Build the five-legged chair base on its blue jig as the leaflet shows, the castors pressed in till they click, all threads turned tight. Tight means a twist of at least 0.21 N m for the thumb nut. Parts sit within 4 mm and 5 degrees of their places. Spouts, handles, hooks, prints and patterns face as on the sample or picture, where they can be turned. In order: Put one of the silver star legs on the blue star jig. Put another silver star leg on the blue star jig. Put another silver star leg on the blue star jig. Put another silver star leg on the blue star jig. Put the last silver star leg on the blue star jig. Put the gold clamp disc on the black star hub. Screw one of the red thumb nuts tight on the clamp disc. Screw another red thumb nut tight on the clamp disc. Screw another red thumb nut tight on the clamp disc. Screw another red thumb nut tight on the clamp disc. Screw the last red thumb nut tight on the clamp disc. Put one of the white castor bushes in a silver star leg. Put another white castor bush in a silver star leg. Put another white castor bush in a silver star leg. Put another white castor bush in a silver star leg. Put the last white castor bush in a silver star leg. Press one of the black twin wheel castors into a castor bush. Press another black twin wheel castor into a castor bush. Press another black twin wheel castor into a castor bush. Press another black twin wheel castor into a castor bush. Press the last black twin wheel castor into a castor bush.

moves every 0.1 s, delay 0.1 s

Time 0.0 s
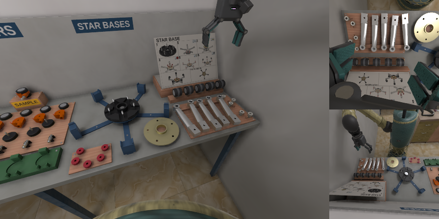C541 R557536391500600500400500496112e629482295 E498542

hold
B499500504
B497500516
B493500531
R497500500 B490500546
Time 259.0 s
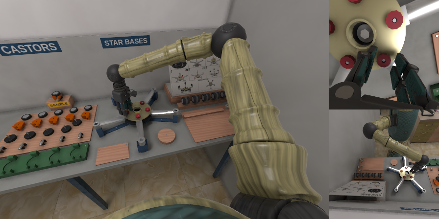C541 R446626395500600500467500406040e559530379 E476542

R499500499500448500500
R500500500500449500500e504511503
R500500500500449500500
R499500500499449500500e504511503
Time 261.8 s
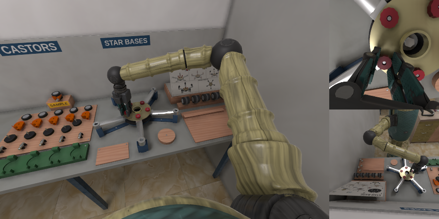C541 R446629395500600500594500465026e562543382 E476542

R499499499501549500500
R499499499501549500500e498489497
R499500499500550500500
R499500499500550500500e497489497
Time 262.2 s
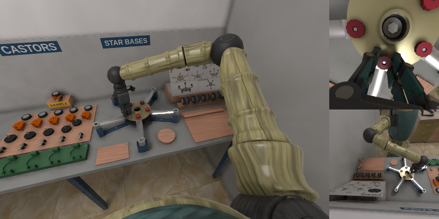C541 R446628396500600500544500410026e561539381 E476542

R499500499501550500500e497489497
R499500499500550500500e497490497
R500499499500552500500e496487496
R500499499501552500500e495487496
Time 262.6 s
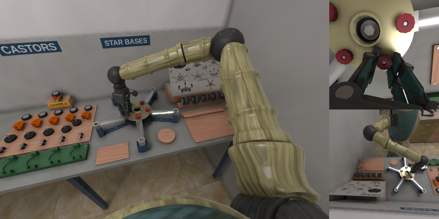C541 R446629396500600500469500405026e559534380 E476542

R500499499500553500500
R499500498500552500500e493486495
R499500498500551500500e493487495
R499500498500552500500e493484494
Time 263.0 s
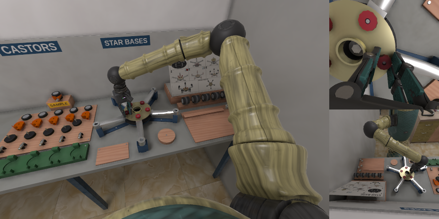C541 R446629396500600500410500456026e557528378 E476542

R500500498500553500500e492484494
R499500498500553500500e492485494
R499499498500551500500
R499500498500552500500e489482492
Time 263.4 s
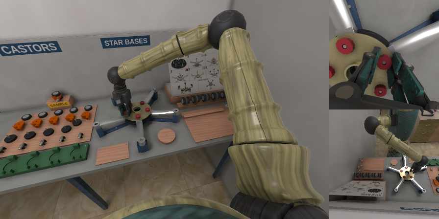C541 R446629395500600500406500534026e553521375 E476542

R499500498500552500500
R499500499500552500500e488482490
R499500499500551500500
R499499499500536500500e491486492
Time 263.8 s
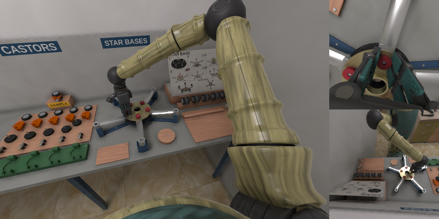C541 R446629396500600500458500591026e548513372 E476542

R499499499500515500500
hold
hold
R499499499500500500514
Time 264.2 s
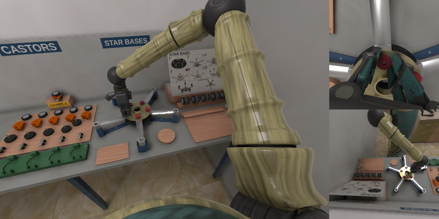C541 R446629395500600500481500598026e545509369 E476542

hold
hold
hold
R500499500500497500500
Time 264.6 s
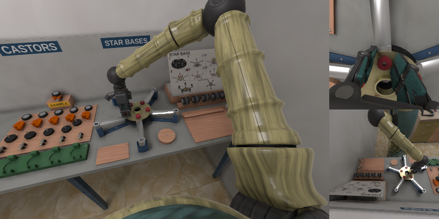C541 R446629395500600500481500598040e545509369 E476542

R500495500500490500500
R500493500500480500500e509506504
R500495499500464500500e513514508
R500499499500452500500e513519510
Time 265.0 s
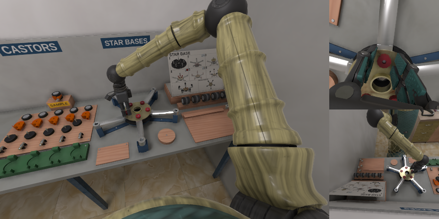C541 R446627395500600500458500591040e547511370 E476542

R500500500500448500500
R500500500500446500500e511518509
R499499500500447500500e511521510
R500501500500448499500
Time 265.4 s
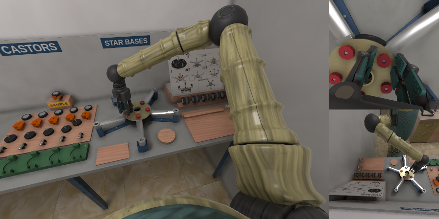C541 R446626395500600500406500533040e553518374 E476542

R500501500500448499500e507517507
R499499499499449500500
R500499499499449500500e507516506
R500500500500449500500
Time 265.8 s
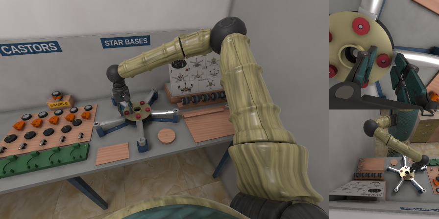C541 R446626395500600500410500456040e556526377 E476542

R500501500500450500500e506514505
R499500499500450500500
R500500500500449500500e505514504
R500500500500449500500
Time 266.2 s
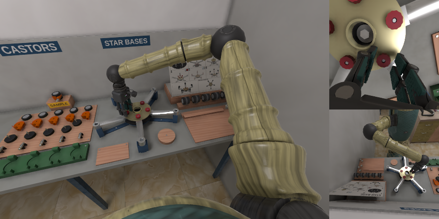C541 R446627395500600500468500405040e559532379 E476542

R500500500500450500500e504513504
R499500499500450500500
R499500499500449500500e503512503
R500500500500449500500
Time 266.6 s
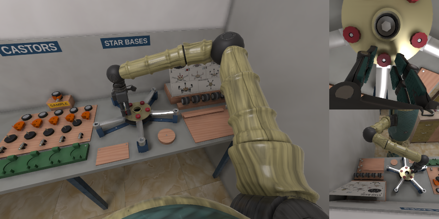C541 R445627395500600500543500410040e561537381 E476542

R500500500499449500500e503512503
R500499500500449500500
R500500499500449500500e504509502
R500500499500450500500e501512503
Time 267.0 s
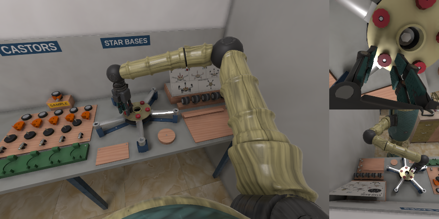C541 R446626395500600500594500467040e562541382 E476542

R500500500500449500500
R500500500500449500500e500509502
R499502499500454500500
R499506500500467500500
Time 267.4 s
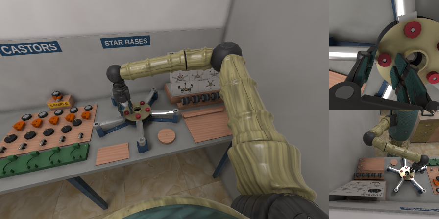C541 R446627395500600500587500549040e563547383 E476542

R500507500500481500500e502506501
R500504499500492500500e502506501
hold
R499499500500500500500
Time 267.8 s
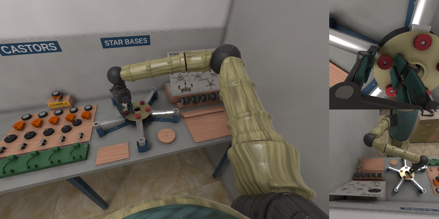C541 R446629395500600500577500563040e563548383 E476542

R499500500500500500477
hold
hold
hold
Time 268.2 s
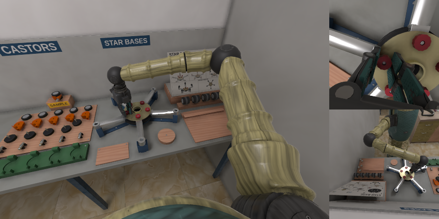C541 R446629396500600500577500563026e563548383 E476542

R499499499500508500500
R499499499500528500500e501496499
R499500499500543500500
R499500499500549500500e499494499
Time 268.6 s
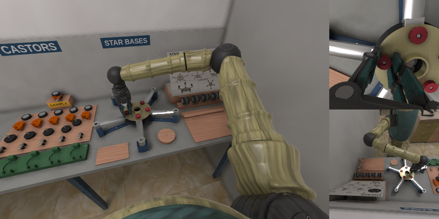C541 R446628396500600500595500531026e563546383 E476542

R499500499500550500500
R499500499500550500500e500491498
R499500499500550500500e500492498
R499500499500550500500e499492498
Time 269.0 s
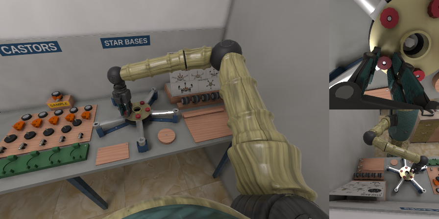C541 R446629396500600500590500457026e562543383 E476542

R499500499500550500500e498491498
R499500499501550500500e498491498
R499500499501550500500
R499500499501550500500e497489497
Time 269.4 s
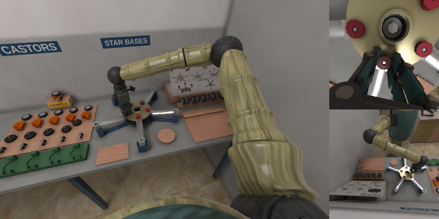C541 R446629396500600500536500407026e561539381 E476542

R499500499501550500500
R499500499501550500500e497489497
R499500499501551500500
R499500499501552500500e496487496
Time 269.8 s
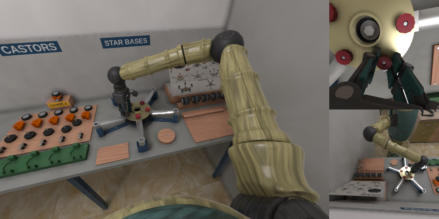C541 R446629396500600500469500405026e560536381 E476542

R499500499501552500500
R499500499500552500500e495487496
R499500499500552500500e495488496
R499500499500553500500e494486495
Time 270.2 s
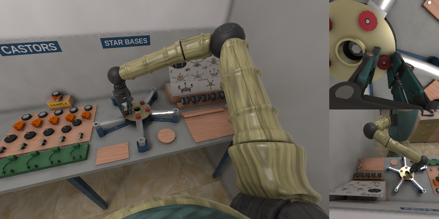C541 R446629396500600500406500465026e557529378 E476542

R499500499500552500500e493486495
R499500499500551500500e492485494
R499500499500552500500e491483493
R499500499500553500500e491483493
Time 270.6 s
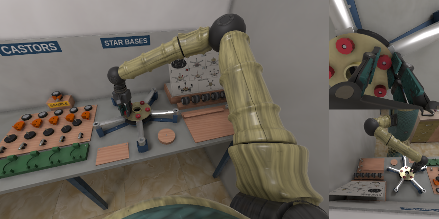C541 R446629396500600500410500543026e553522376 E476542

R499500499500552500500e490484493
R499500499500552500500e489483492
R499500499500551500500e488481490
R499500499500536500500
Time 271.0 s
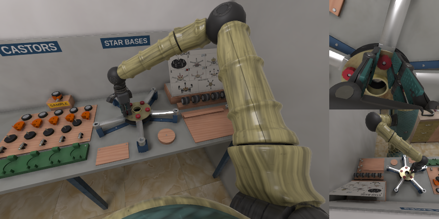C541 R446629395500600500467500595026e549514372 E476542

R499499499500515500500
hold
hold
R499499499500500500514
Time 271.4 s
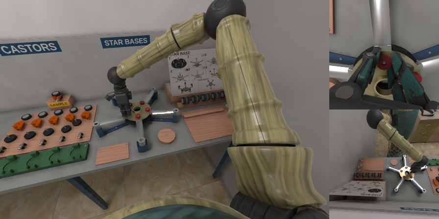C541 R446629395500600500481500598026e547512371 E476542

hold
hold
hold
R501499500500497500500
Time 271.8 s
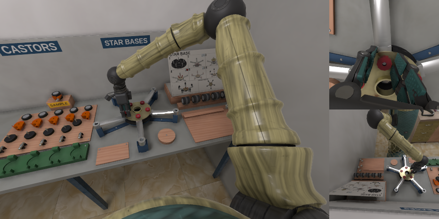C541 R446629395500600500481500598040e547512371 E476542

R500495500500490500500e506504503
R500492500500480500500e508507504
R500495500500464500500e510512506
R500500499500452500500e511518509
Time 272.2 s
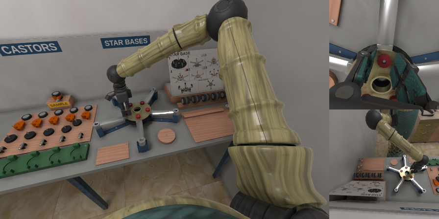C541 R446627395500600500450500587040e551515373 E476542

R500500500500448499500e510519509
R500500500500447499500
R499500499500448500500e509517507
R499500499499448500500
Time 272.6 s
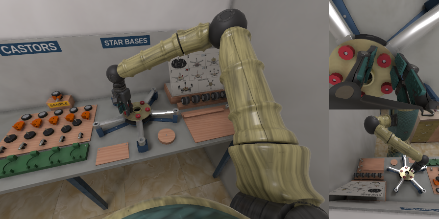C541 R446627395500600500403500524040e555523376 E476542

R500500501499449500500e508515506
R500500500500449500500e508516506
R500500499500449500500e507516506
R500500499500450500500
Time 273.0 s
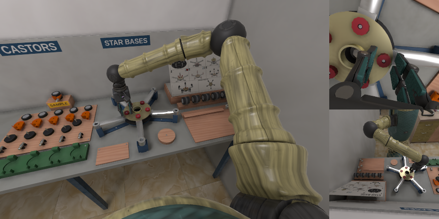C541 R446627395500600500410500457040e557528378 E476542

R499500500500450500500e505513504
R499500499500449500500
R500500500500449500500e505513504
R500499500500450500500
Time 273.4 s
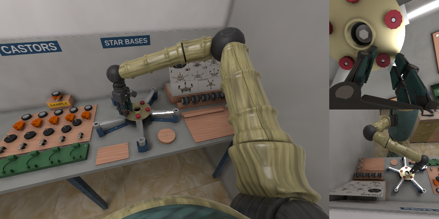C541 R446626395500600500475500403040e560535380 E476542

R500501500500449500500e504511503
R499500500500449500500e503512503
R500500500500449500500e503512503
R500500499500449500500e503511503
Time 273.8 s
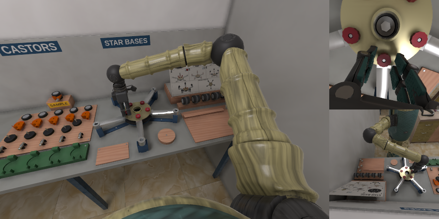C541 R446627395500600500550500414040e562540382 E476542

R500500499500449500500
R500500500500449500500e502509502
R500500500500449500500e502511502
R500500500500449500500e502510502
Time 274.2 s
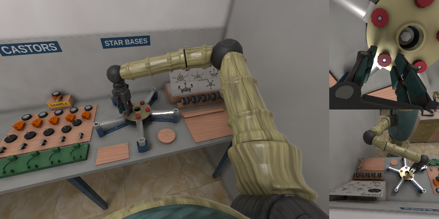C541 R446627395500600500596500474040e563544383 E476542

R500500500500449500500
R499500499500449500500e501509502
R499500499500453500500
R500505500500465500500e500509502
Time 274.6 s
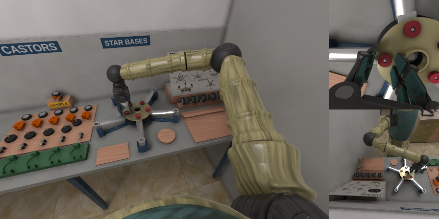C541 R446627395500600500592500540040e563547383 E476542

R500507500500480500500
R500505500500491500500
hold
hold
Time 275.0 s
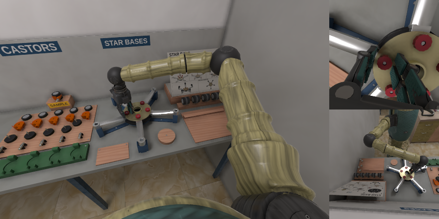C541 R446629395500600500577500564040e564550384 E476542

R500500499500500500477
hold
hold
hold
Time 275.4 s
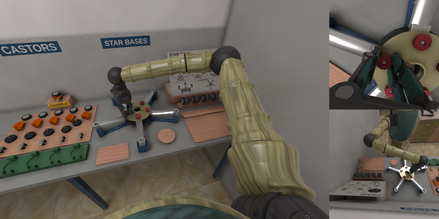C541 R446629395500600500577500564026e563550384 E476542

R499499499500507500500
R499499499500526500500e500496499
R499499499500543500500e498495499
R499499499500550500500e498494499
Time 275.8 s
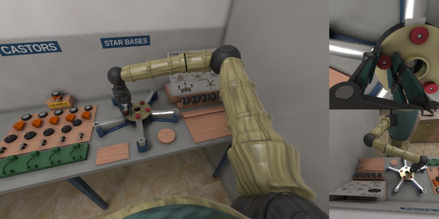C541 R446629395500600500591500541026e563549384 E476542

R499499499500552500500
R499499499500551500500e499491498
R499499499500551500500e498495499
R499499499500551500500
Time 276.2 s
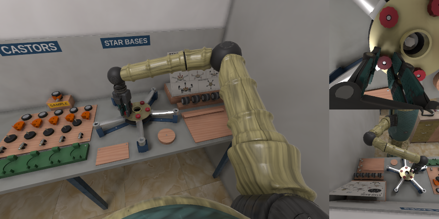C541 R446629395500600500593500464026e563545383 E476542

R499499499500551500500e498490498
R500499499500551500500e499492498
R500499499500551500500e497492498
R500499499501551500500
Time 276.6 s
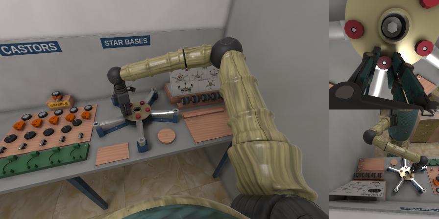C541 R446629395500600500541500409026e562542382 E476542

R500499499501551500500e497489497
R500499499500551500500
R500499498500552500500e496489497
R500499498500551500500e496489497
